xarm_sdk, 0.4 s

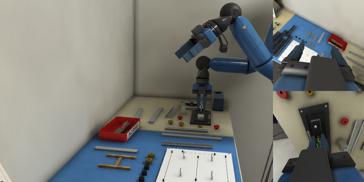R 464 -60 64, 0 0 -100, 99 10 0, 18. L 480 409 371, 68 33 -66, 44 -90 0, 94. Base. Camera 266 1574 497, 31 -93 -21, -95 -32 0
right.set_servo_cartesian([463.7, -60.5, 63.9, -180.0, 0.0, 96.0])
right.set_gripper_position(160)
left.set_servo_cartesian([479.7, 408.7, 371.5, -179.9, -48.7, 25.9])
left.set_gripper_position(846)
base.move(0.0, 0.0, 0.0)

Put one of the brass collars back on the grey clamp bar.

right.set_servo_cartesian([463.8, -60.4, 62.6, -180.0, 0.0, 96.0])
right.set_gripper_position(295)
left.set_servo_cartesian([480.1, 408.8, 371.5, -179.9, -48.7, 25.9])
base.move(0.0, 0.1, 0.0)
